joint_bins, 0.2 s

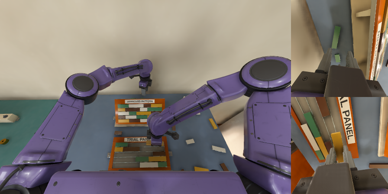R joints 119 18 52 133 -62 -59 28, 265 -54 76, -12 -1 -99, 99 -6 -12, 22. L joints 102 -1 60 52 -33 -90 -38, 599 4 130, -3 0 -100, -94 33 3, 40. Torso joints 816. Base. Head 0 52. Camera 126 0 665, 62 0 -79, 0 -100 0

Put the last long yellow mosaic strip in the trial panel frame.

119 104 135 119 123 132 140 36 110 118 125 107 121 136 116 109 128 128 128 128 128 128
